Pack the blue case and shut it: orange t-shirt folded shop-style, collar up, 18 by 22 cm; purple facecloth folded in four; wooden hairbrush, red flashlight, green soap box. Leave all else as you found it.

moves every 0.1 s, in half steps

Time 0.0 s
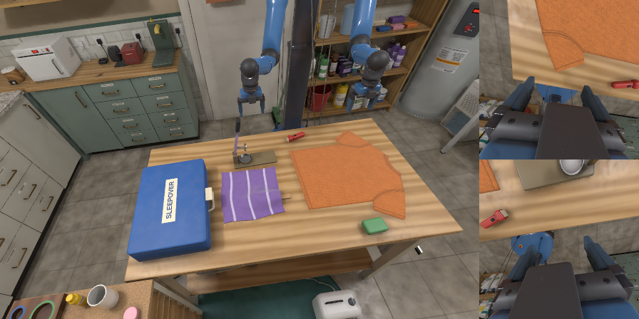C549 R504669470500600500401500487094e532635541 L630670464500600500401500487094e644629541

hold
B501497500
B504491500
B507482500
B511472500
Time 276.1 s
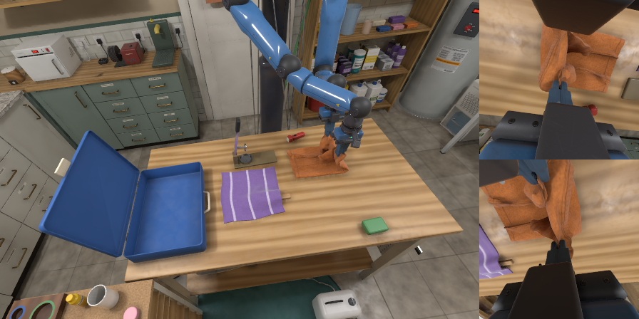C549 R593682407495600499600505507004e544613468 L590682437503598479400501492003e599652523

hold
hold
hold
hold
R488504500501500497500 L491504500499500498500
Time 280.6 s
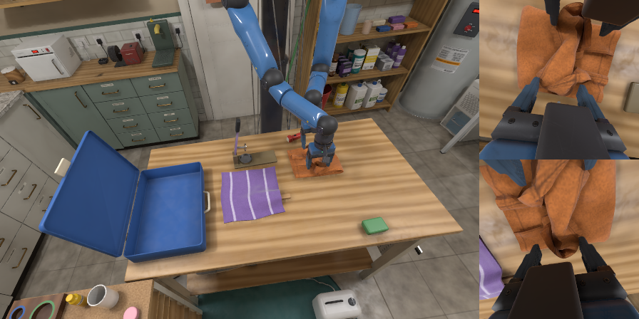C549 R573698406504600500600496507076e528628472 L575698436508594468401505491076e598653529

R504498500499500503500 L504498500499500503500
R509498500499500507500 L511498496498502505500
R513498499499498507500 L515496494498502508500
R513498499499498507500 L514496492498502508500
R512498500499500510500 L513498490498502508500
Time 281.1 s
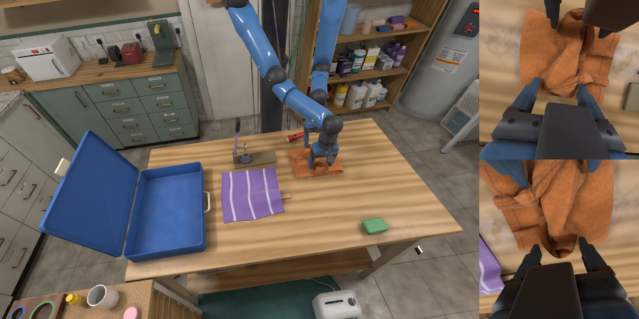C549 R576698406498600500600502508076e532624470 L578698435502594467400500493076e599653530

R509498500499500510500 L511498491498502508500
R505500502499500507500 L507500492498500508500
R504500503499500507500 L504502491498500508500
R503504501499500507500 L502504492498502508500
R503508498498500508500 L502508492497502506500
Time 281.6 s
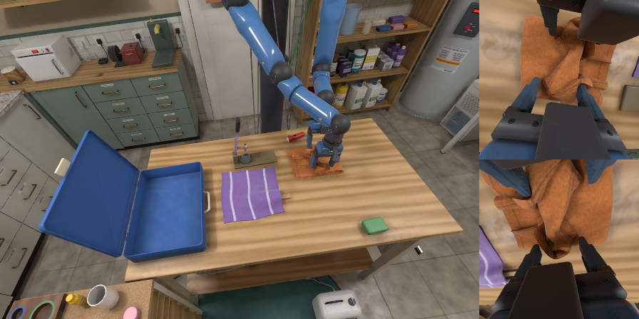C549 R578699406490600499599510508076e537619468 L579698432494593465401491494076e599653531

R502510499498500508500 L501512490497500506500
R503510501499500507500 L501512490497500506500
R500508500500500504500 L501508493497502506500
R498502501499500503500
R498500501 L500502500500500500500
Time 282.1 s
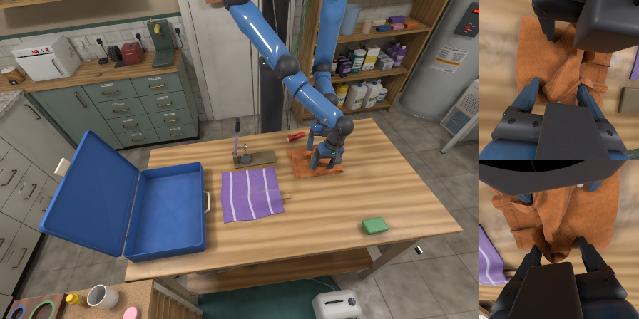C549 R578701406485599498598516508076e541612465 L580701430489592463401486495076e600653531

hold
hold
hold
hold
B500499500
B500497500
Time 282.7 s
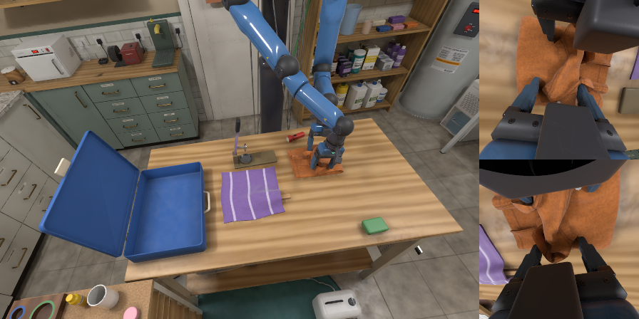C549 R578701406484599498598516508076e541612465 L580701430489592463401486495076e599653531

B500496500
B500494500
B500492500
B500491500
B500491499
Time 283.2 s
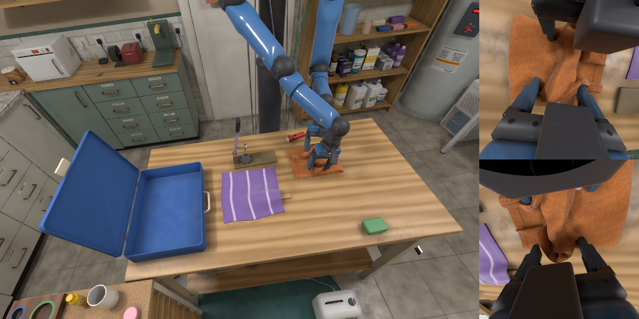C549 R573701405484599498598516508076e538612464 L575701430489592463401486495076e596653530

B500491499
B499491500
B499492500
B500494500
B500496500
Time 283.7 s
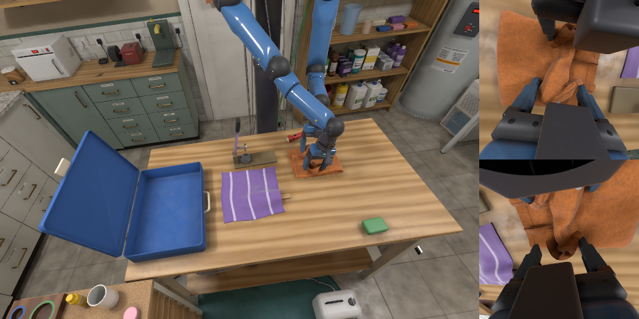C549 R569701405485599498598516508076e533612464 L571701429489592463401486495076e591653530

hold
hold
hold
B500499500
hold
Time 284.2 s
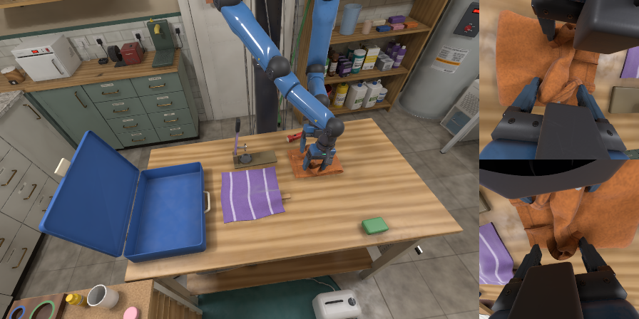C549 R569701405484599498598516508076e532612464 L571701429489592463401486495076e591653530

B500498500
B500497500
hold
B500498500
B500497500
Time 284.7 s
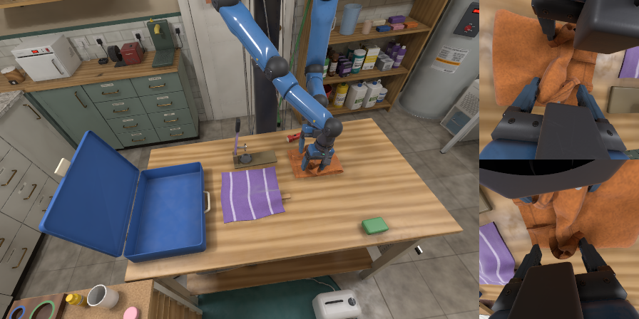C549 R567701405484599498598516508076e531612464 L569701429489592463401486495076e590653530

B500496500
B500496500
B500496500
B500496500
B500496500
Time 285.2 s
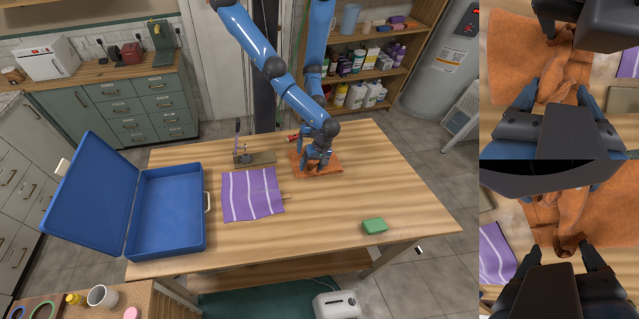C549 R565701404485599498598516508076e529612464 L567701429489592463401486495076e587653529

B500495500
B500495500
B500495500
B500495500
B500495500
